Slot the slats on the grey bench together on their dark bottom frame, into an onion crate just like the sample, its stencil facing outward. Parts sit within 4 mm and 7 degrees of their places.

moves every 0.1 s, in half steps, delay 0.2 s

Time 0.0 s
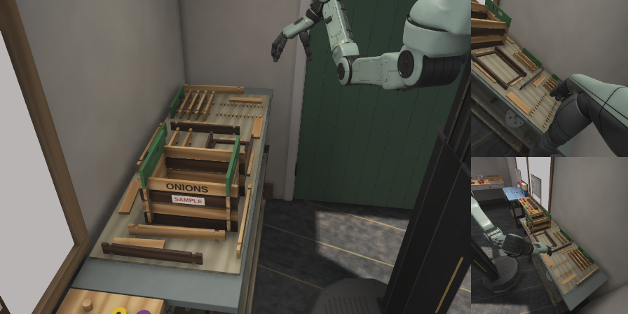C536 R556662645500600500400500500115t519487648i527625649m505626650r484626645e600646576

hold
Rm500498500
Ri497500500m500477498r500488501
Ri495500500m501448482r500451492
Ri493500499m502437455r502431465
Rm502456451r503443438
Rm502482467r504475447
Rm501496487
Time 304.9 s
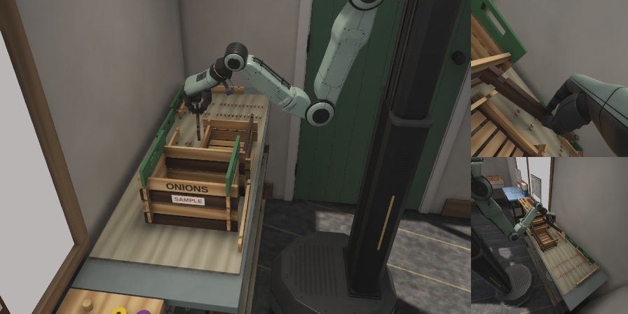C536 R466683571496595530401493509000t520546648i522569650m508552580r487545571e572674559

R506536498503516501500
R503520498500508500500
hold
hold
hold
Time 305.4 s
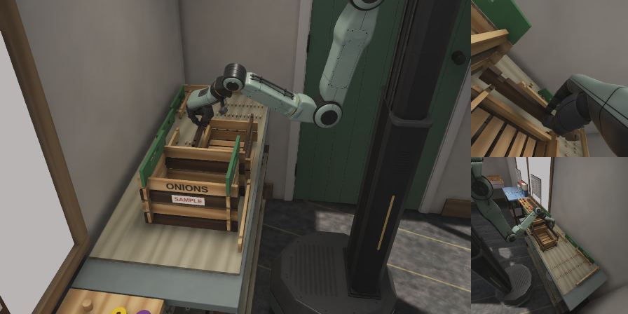C536 R467694571501595531403493525000t520546648i522569650m508552580r487545571e575675559

R500502500
R501506502502502499500
R501510502
R501510502
R501510502502502499500
R501510502
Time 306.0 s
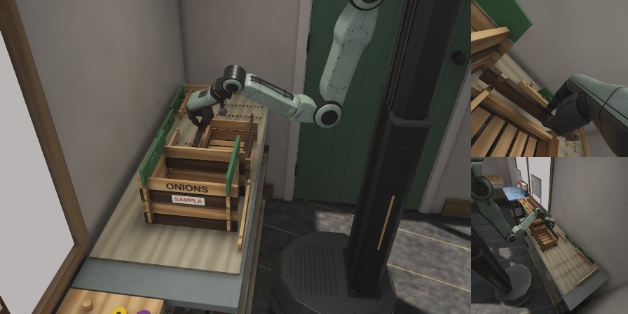C536 R467695571502595532403493525000t520546648i522569650m508552580r487545571e576675559

R500510500499502498500
R500512500
R500510500
R502510499
R500510500
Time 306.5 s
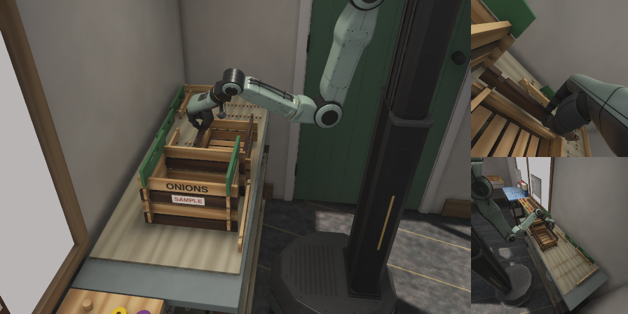C536 R467698571503595532404494527000t520546648i522569650m508552580r487545571e576675559

R500510500
R500510500
R500512500
R500510500
R500508500
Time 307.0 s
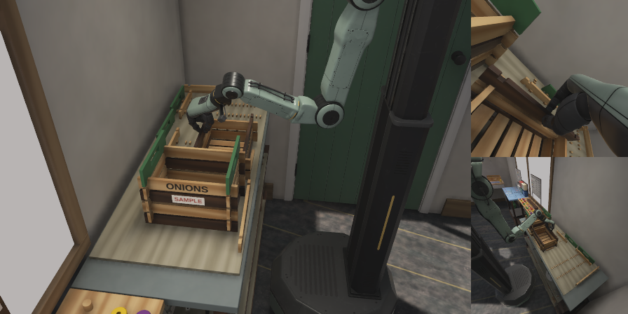C536 R468701571503595532404494527000t520546648i522569650m508552580r487545571e577675559

R500506500
hold
hold
R500504500t501508497i501492497
Rt500501500i500499500
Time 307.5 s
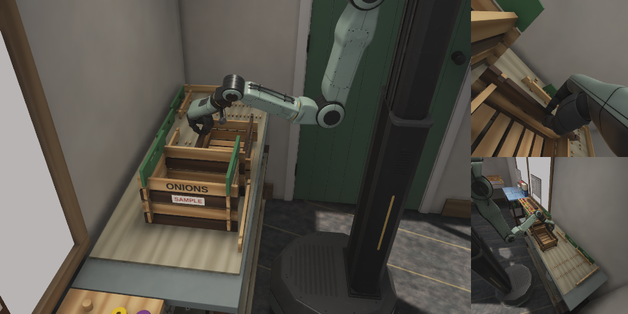C536 R468703571503595532404494527000t520546648i522569649m508552580r487545571e577675559

Rt500499500i500501500
R500502500
R500500500t500499500i500501500
R500498500
Rt501498500i500502500
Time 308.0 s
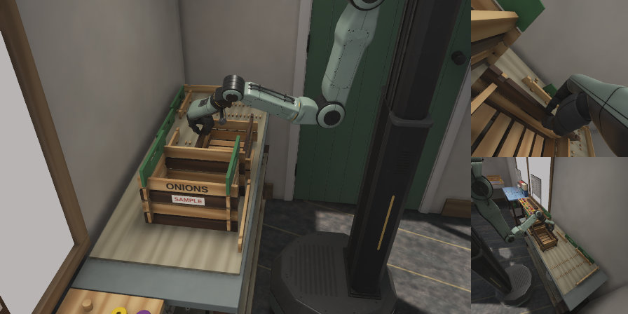C536 R468703571503595532404494527000t519544648i522571650m508552580r487545571e578675559

hold
Rm500500501
Rt500497500i499501500m500500503r500501505
R500496500i499500500
R500480500i499500500m500500503r500502505
R498464501t500499500m500500503r500502504
R493462505498500501500r500502504
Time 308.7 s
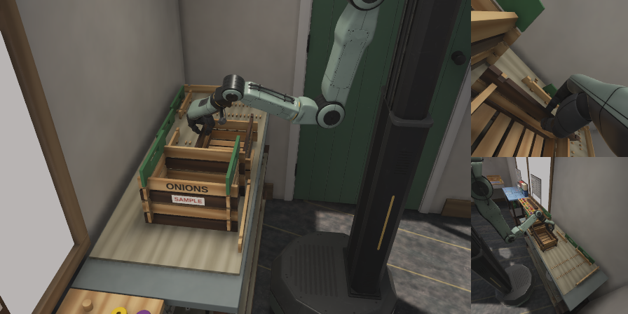C536 R468702571503595532404494527004t520540648i521573650m508552583r487546575e577675559

R482466510494500502500m500500503
R469482519485500503500m500500503
R454498529477498506500
R441512541467498508500m500501502
R428522547459498511500m499501502
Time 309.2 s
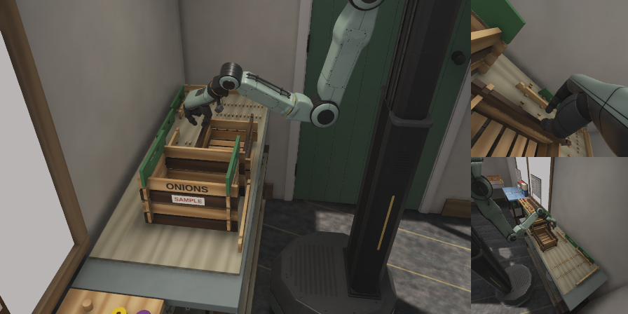C536 R462694574501597524404494527004t520539648i521573650m508551587r487549580e570674560

R424534552454498515500
R424540552453500516500m500500501
R432548546454500515500
R444556538459498514500
R463560530465500512500
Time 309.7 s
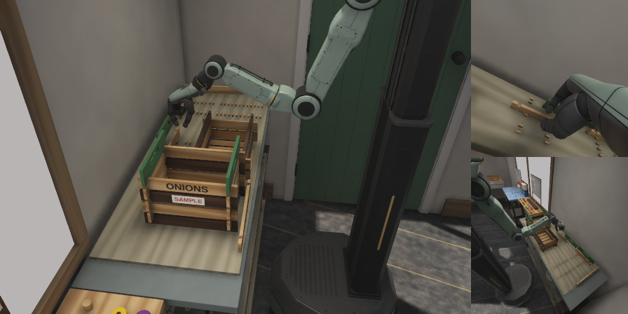C536 R442703585491598484404496527004t520539648i521573650m508552589r487549580e557669570

R476558521469502512500
R488550511480500509500
R496540505491500504500
R498524501
hold
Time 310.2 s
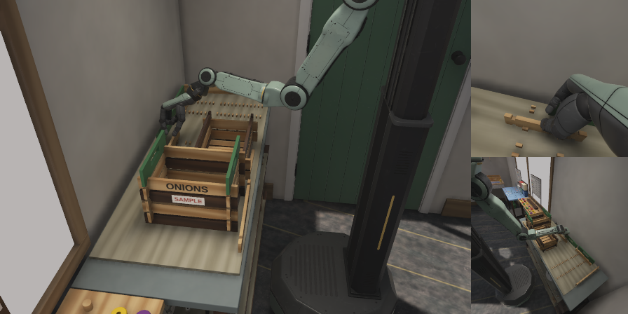C536 R434717590484589457404496527004t520539648i521573650m508552589r487549580e552666577

hold
hold
R502510499
R500522500
R500528500
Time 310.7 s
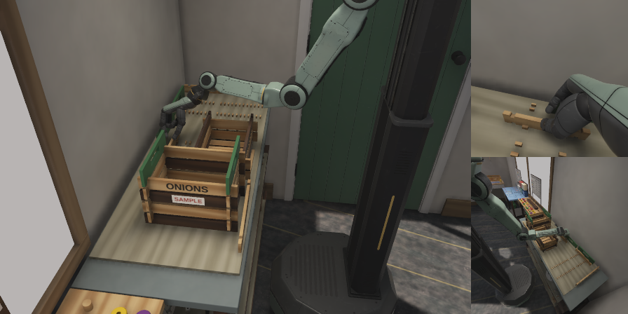C536 R433719590484589457404496527004t520539648i521573650m508552589r487549580e552667577

R500524500
R500520500
R500514500
R502508499
hold
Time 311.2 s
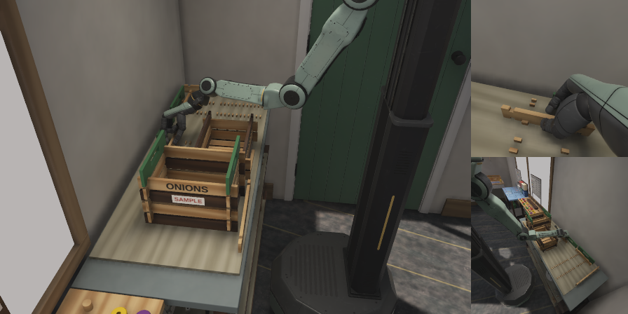C536 R433726590484589457404496527004t520539648i521573650m508552589r487549580e551666577

hold
hold
Rt500503500i500497500
hold
Rt500503500i501496500
Rt500503500i501496500
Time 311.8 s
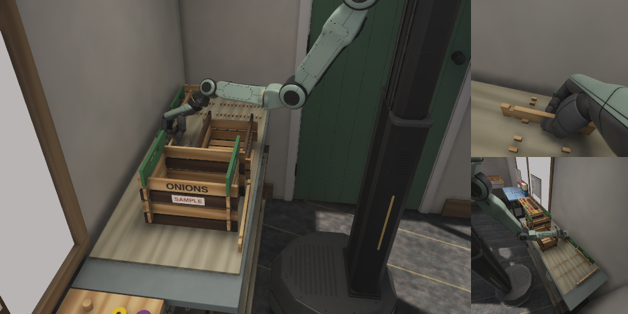C536 R434726590484589457404496527001t520541648i521571650m508552589r487549580e551666577

hold
Rt500501500i500499500
Rt501507498i501493498m500500498r500500498
Rt501513495i502487495m500499496r500500496
Rt501515495i502485494
Rt501515495i502485494m500500496r500500496
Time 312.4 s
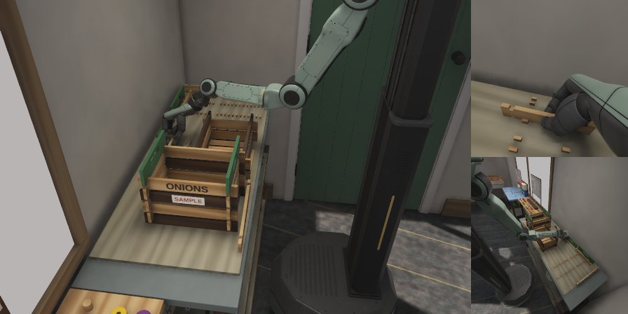C536 R434726590484589457404496527000t520544648i522568650m508552587r487549578e551666577

Rt502515495i502486495m500500496r500500497
Rm500500496r500500497
Rm500500496r500501497
hold
Rm500500497r500497499
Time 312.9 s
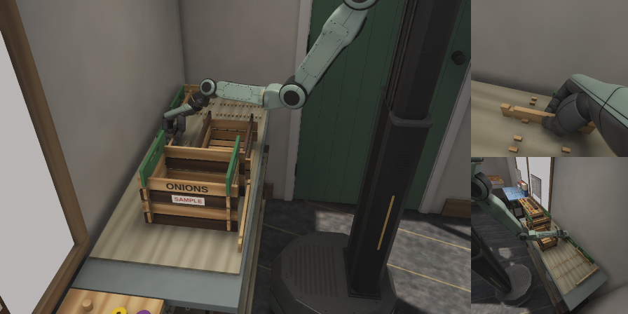C536 R434726590484589457404496527000t519544648i522567650m508552581r487549572e551666577

Rr500497499
Rr500497499
Rr500498500
hold
hold
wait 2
